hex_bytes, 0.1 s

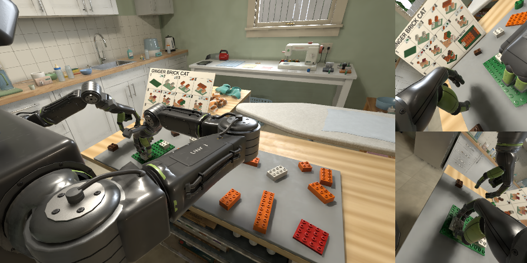R -237 449 617, -3 100 2, -73 -3 68, 25, tips 15 24 124, 24 64 125, 7 64 125, -10 43 56, -22 41 51. L -325 404 744, -1 100 1, -65 0 -76, 45, tips 15 -17 124, 23 -76 125, 6 -77 125, -10 -40 66, -22 -39 60. Base. Camera 490, -3 51 86, 100 6 0

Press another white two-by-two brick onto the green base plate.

81180F7F9800800800E3F8008008008008008008008008008008008008008008008048027FE800800800889800800800800800800800800800800800800800800800800800800
